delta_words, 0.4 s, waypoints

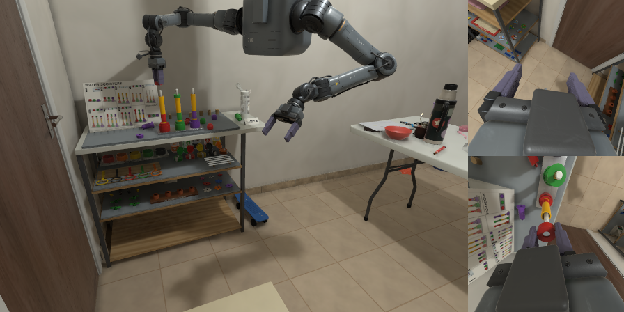R -410 204 1445, 0 100 0, 71 0 -71, 36. L 157 322 915, -57 62 -54, -69 0 72, 94. Base. Camera 1326, 0 41 91, 100 0 0

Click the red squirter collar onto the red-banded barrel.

R right 3 down 27 away 2 tipnear 7 tipleft 7 close 36 L right 0 B500500500
